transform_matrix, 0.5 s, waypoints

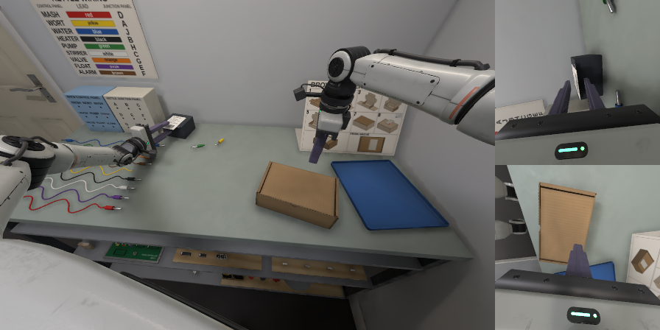R 583 -34 160, 0 -1 -100, 100 0 0, 0. L 671 622 76, 99 5 -15, -15 -2 -99, 34. Base. Head 20 45. Camera 147 28 520, 67 24 -71, 34 -94 0
right matrix: 0.001 1.000 -0.001 0.583 1.000 -0.001 -0.006 -0.034 -0.006 -0.001 -1.000 0.160; gripper: 0.000
left matrix: 0.056 -0.148 0.987 0.671 -0.998 -0.022 0.053 0.622 0.014 -0.989 -0.149 0.076; gripper: 0.034
base: 0.000 0.000 0.000
head: 0.347 0.784

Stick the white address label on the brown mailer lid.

right matrix: 0.001 1.000 -0.001 0.583 1.000 -0.001 -0.005 -0.034 -0.005 -0.001 -1.000 0.160
left matrix: 0.060 -0.151 0.987 0.672 -0.998 -0.023 0.057 0.623 0.014 -0.988 -0.152 0.075; gripper: 0.000
head: 0.344 0.784
